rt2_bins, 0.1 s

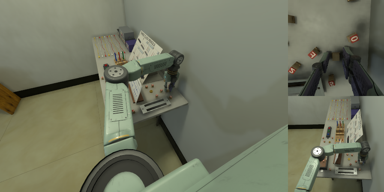R 655 -420 808, 0 0 -100, -15 -99 0, 30. Base. Camera 228 -32 1346, 61 -27 -75, -41 -91 0

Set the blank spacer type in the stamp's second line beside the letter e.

0 128 128 128 128 128 128 255 128 128 128
